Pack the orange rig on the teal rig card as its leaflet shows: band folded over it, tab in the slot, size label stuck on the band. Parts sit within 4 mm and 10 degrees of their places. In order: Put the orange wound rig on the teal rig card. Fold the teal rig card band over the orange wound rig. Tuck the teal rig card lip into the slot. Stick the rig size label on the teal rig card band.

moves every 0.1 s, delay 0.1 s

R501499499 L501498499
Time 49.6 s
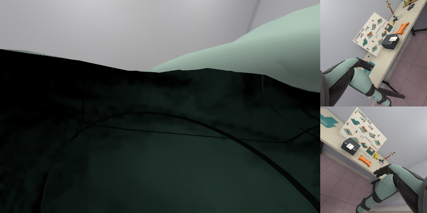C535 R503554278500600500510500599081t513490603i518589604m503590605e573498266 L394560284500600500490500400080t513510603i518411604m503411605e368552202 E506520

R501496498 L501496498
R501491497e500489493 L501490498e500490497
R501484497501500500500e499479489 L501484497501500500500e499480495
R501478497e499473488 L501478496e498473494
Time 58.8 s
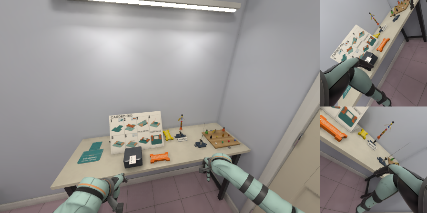C524 R566646350500600500514500599081t513490603i518589604m503590605e605605266 L460626312500600500490500400080t513510603i518411604m503411605e403621257 E506520

hold
hold
E493510
E476536
E454568
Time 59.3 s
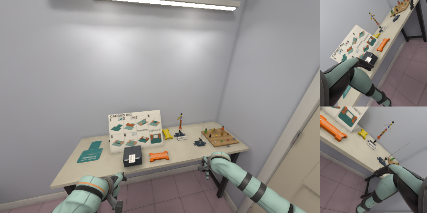C528 R559644354500600500509500600081t513490603i518589604m503590605e603603271 L455624310500600500496500400080t513510603i518411604m503411605e401619252 E503525

E437593
E432599
E442585
E463555
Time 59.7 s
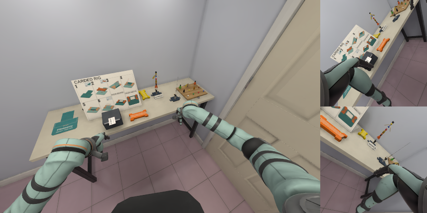C549 R526635367500600500484500599081t513490603i518589604m503590605e588595298 L436615300500600500520500402080t513510603i518411604m503411605e397611230 E489546

hold
hold
hold
hold
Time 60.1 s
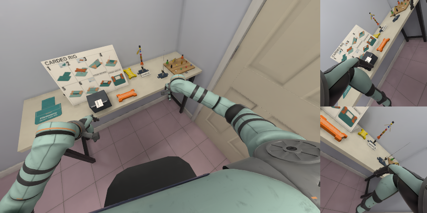C555 R517633370500600500478500598081t513490603i518589604m503590605e584593305 L431613297500600500526500404080t513510603i518411604m503411605e397609225 E485551

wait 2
B501501501
B507505510
B517514526
B528523542
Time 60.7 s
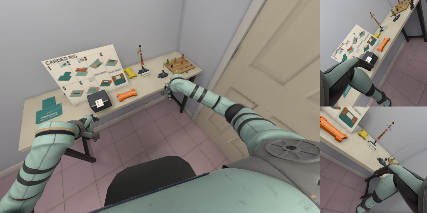C554 R516633371500600500478500598081t513490603i518589604m503590605e579593308 L431613297500600501526501404080t513510603i518411604m503411605e394609226 E485551

B535530554
L493502503 B540534561
B540534561
B535530555
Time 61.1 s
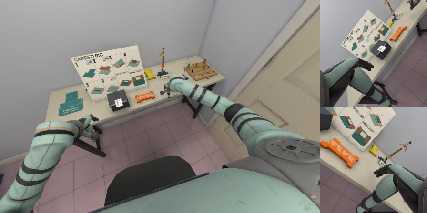C555 R516634370500600500478500598081t513490603i518589604m503590605e579593307 L431614296500600500526500404080t513510603i518411604m503410605e395609223 E485551

B527523543
B517514526
hold
hold
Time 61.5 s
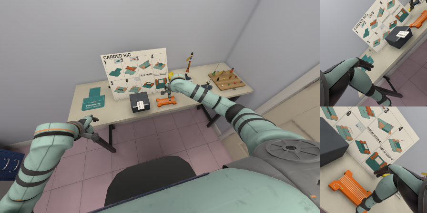C555 R518633369501600500478500598081t513490603i518589604m503590605e587592303 L432614295501600500526500404080t513510603i518411604m503411605e400609223 E485551

hold
hold
hold
hold
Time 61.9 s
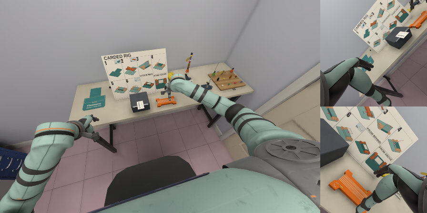C554 R516633370500600500478500598081t513490603i518589604m503590605e583593305 L431613297500600500526500404080t513510603i518411604m503411605e396609225 E485551

hold
hold
hold
hold
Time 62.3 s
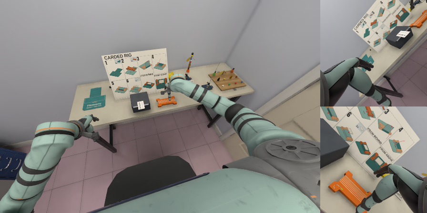C555 R517633370500600500478500598081t513490603i518589604m503590605e584593305 L431613296500600500526500404080t513510603i518411604m503411605e397609225 E485551

R500508500t500504501i500496501m500495500
R499518500
R499526500t500504501i500495501m500495500
R500531500t500506500i500495500m500495500
